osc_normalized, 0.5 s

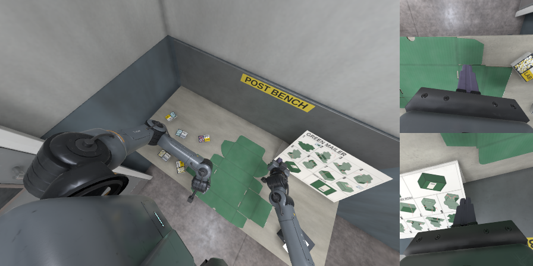R 660 -136 156, 80 13 -58, -16 99 0, 0. L 224 66 68, 1 -2 -100, -6 100 -2, 0. Base. Camera 199 45 942, 26 30 -92, 76 -65 0

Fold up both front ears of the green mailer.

[0.000, 0.000, 0.000, 0.000, 0.000, 0.000, 0.89, -0.025, 0.043, 0.010, 0.007, 0.018, 0.014, 1.00, 0.000, 0.000, 0.000]
